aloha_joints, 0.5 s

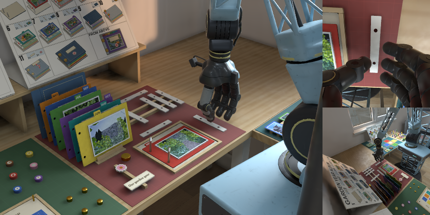R joints -13 22 -33 135 26 29 42, 483 -125 46, 0 0 -100, 11 -99 0, 16, tips 0 -21 176, 30 19 178, 0 19 178, -30 19 178. Torso joints 360. Camera -335 735 747, 68 -54 -50, -62 -78 0
[-0.230, 0.377, -0.583, 2.363, 0.446, 0.500, 0.740, 0.10, 0.000, -0.021, 0.176, 0.030, 0.019, 0.178, 0.000, 0.019, 0.178, -0.030, 0.019, 0.178, 0.360]

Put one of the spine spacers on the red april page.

[-0.181, 0.421, -0.529, 2.371, 0.503, 0.451, 0.688, 0.11, 0.000, -0.021, 0.176, 0.030, 0.019, 0.178, 0.000, 0.019, 0.178, -0.030, 0.019, 0.178, 0.360]
